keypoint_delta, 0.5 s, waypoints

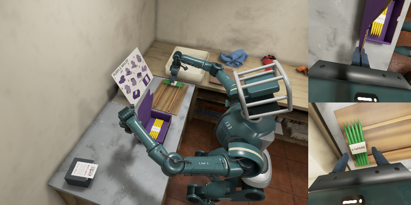R 193 945 1292, 0 100 0, -37 -1 -93, 70. L -85 857 675, 12 95 30, 94 -2 -33, 2. Base. Camera 1803, 2 69 73, 100 -3 0

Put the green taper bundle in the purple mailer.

R501544505501500500499500500 L500500500496501501504500499 B500500500
